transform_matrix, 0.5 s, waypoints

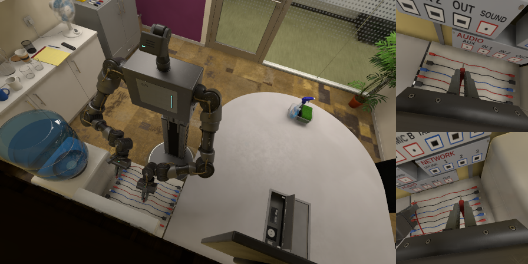R 479 -125 1004, 61 -3 -79, -5 -100 0, 11. L 536 66 924, 60 3 -80, 3 -100 -1, 11. Base. Camera 702 331 2128, -52 -8 -85, -33 94 11
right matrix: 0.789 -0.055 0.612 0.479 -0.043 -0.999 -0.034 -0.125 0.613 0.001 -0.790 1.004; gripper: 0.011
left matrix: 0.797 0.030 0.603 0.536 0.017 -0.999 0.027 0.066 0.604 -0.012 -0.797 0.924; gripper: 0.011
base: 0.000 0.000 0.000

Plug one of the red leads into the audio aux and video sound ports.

right matrix: 0.772 -0.031 0.635 0.506 -0.021 -1.000 -0.023 -0.124 0.635 0.004 -0.772 1.008; gripper: 0.000
left matrix: 0.786 0.000 0.618 0.582 0.001 -1.000 0.000 0.066 0.618 0.001 -0.786 0.909; gripper: 0.000
base: 0.000 0.000 -0.001
